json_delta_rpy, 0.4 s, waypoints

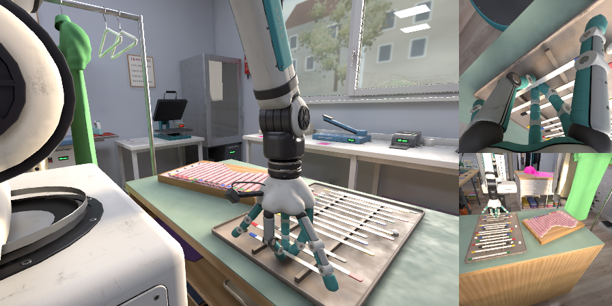R 429 0 22, 0 -5 -100, 100 1 0, 9, tips 0 -13 147, 105 -34 136, 7 10 147, -7 10 147, -107 -35 134. Base. Camera 100 -234 299, 62 75 -21, 77 -64 -2

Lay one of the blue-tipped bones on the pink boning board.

{"arm": {"position": {"x": -1.7, "y": 23.4, "z": 41.9}, "rotation": {"roll": 0.0, "pitch": 0.0, "yaw": 6.2}, "grip": 0.00, "thumb": {"thumb_x": 0.0, "thumb_y": 3.0, "thumb_z": -1.6}, "index": {"index_x": 3.8, "index_y": -1.3, "index_z": -3.0}, "middle": {"middle_x": -1.2, "middle_y": -2.1, "middle_z": -1.1}, "ring": {"ring_x": 2.3, "ring_y": -3.1, "ring_z": -0.8}, "little": {"little_x": 0.3, "little_y": -0.1, "little_z": 0.3}}, "base": {"forward": 0.0, "left": -0.4, "turn_left": 0.0}}
